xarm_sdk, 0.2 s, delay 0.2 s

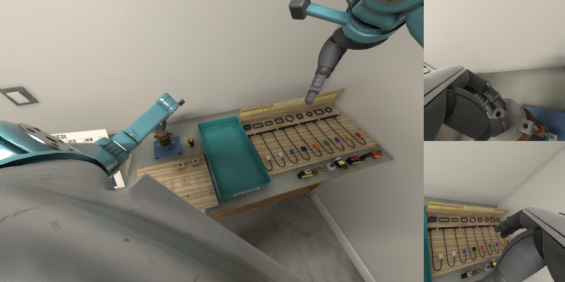R 458 22 577, 0 0 -100, 100 0 0, 96, tips 15 -12 123, 21 106 124, 4 106 125. L 392 551 180, 1 0 -100, 12 -99 0, 13, tips 15 -33 124, 24 -60 126, 6 -62 125. Base. Camera 76 41 781, 51 33 -79, 55 -84 0
right.set_servo_cartesian([458.4, 22.0, 576.9, -180.0, 0.0, 90.0])
right.set_gripper_position(850)
right.move_thumb(15.0, -12.0, 123.1)
right.move_index(21.2, 105.6, 124.3)
right.move_middle(4.0, 106.3, 125.3)
left.set_servo_cartesian([391.7, 550.9, 179.9, -179.9, -0.7, 7.0])
left.set_gripper_position(117)
left.move_thumb(14.9, -33.0, 124.0)
left.move_index(24.3, -60.3, 125.8)
left.move_middle(5.9, -62.1, 124.7)
base.move(0.0, 0.0, 0.0)

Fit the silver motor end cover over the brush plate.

right.set_servo_cartesian([458.4, 21.8, 576.9, -180.0, 0.0, 90.0])
left.set_servo_cartesian([392.3, 551.3, 176.9, -179.0, -2.4, 9.7])
left.set_gripper_position(3)
left.move_thumb(18.0, -48.0, 120.0)
left.move_index(22.4, -51.3, 122.8)
left.move_middle(5.6, -55.6, 122.2)
base.move(0.0, -0.2, 0.0)
